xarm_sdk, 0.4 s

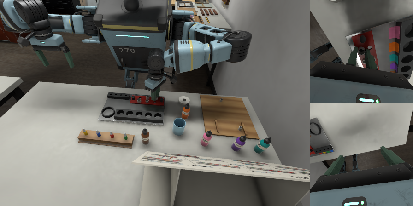R 380 -295 189, 0 0 -100, 0 -100 0, 110. L 374 142 30, 1 0 -100, 87 -50 1, 23. Base. Camera 925 183 543, -70 -5 -71, -10 100 2
right.set_servo_cartesian([380.0, -294.6, 189.3, -179.8, -0.1, 0.0])
right.set_gripper_position(850)
left.set_servo_cartesian([373.9, 142.5, 30.4, 179.7, -0.3, 60.1])
left.set_gripper_position(175)
base.move(0.0, 0.0, 0.0)

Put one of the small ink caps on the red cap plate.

right.set_servo_cartesian([380.1, -294.6, 189.3, -179.8, -0.1, 0.0])
left.set_servo_cartesian([373.9, 142.4, 33.0, 179.7, -0.3, 60.3])
left.set_gripper_position(259)
